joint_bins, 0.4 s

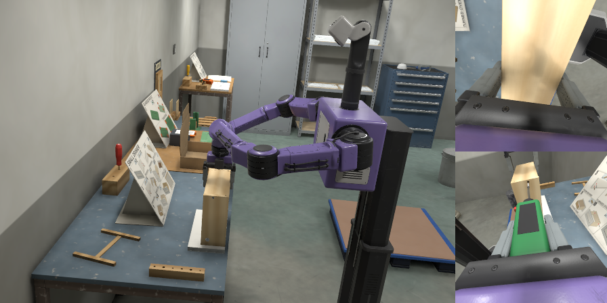R joints 75 65 73 66 144 101 -150, 503 -326 205, 0 97 -23, 100 0 0, 46. L joints 83 18 92 89 48 108 -54, 492 3 209, 0 0 -100, -100 0 0, 90. Torso joints 826. Base. Camera 435 1530 878, 2 -94 -33, -100 -4 7

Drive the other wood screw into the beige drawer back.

128 128 128 129 128 127 129 98 128 128 128 128 128 128 128 215 128 128 128 128
